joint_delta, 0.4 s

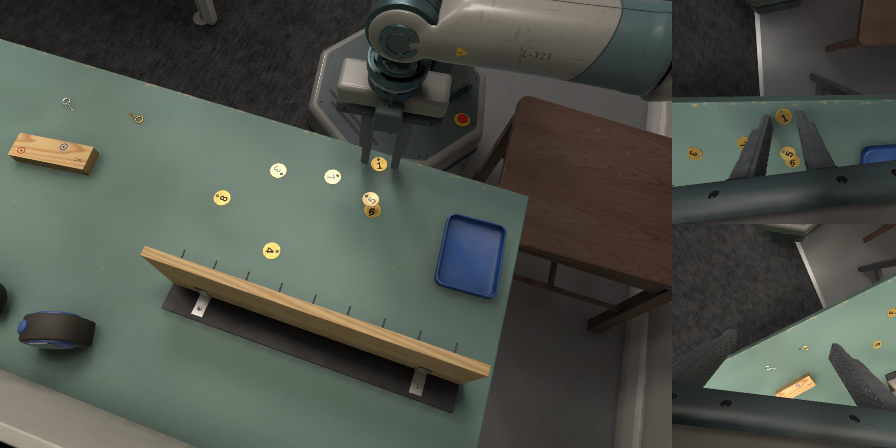R joints 112 5 -93 68 -69 97 -116, 642 50 220, 0 0 -100, 0 100 0, 128. L joints 112 73 -112 125 94 -86 94, 459 411 27, 1 1 -100, -69 73 0, 33. Torso joints 567. Camera 724 662 620, -23 -31 -92, -82 58 1

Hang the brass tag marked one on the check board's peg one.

L492504498502495510499500
